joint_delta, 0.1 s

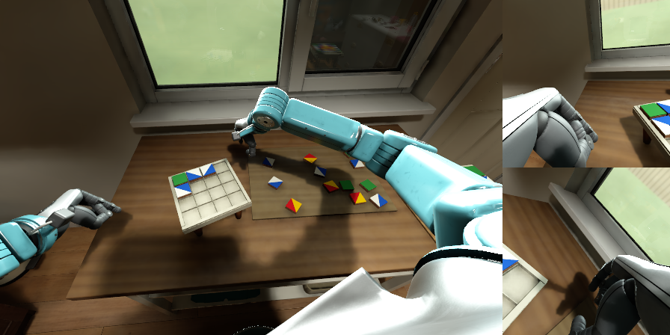R joints 61 45 -53 102 40 -77 50, 579 -242 912, 0 3 -100, 100 -5 0, 27, tips 16 17 107, 16 76 108, 6 43 74. L joints 80 57 -89 126 30 -53 108, 503 127 938, 13 -54 -83, -98 -18 -4, 0, tips 21 -44 80, 18 -47 124, 6 -43 74. Torso joints 283. Base. Head -28 47. Camera 148 -37 1337, 60 -32 -73, -47 -88 0

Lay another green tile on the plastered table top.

R471586525491551562445501t500500500i500500500m500500500 L501500500500501499500500t501499500i500500500m500500500 B500500500 E499500
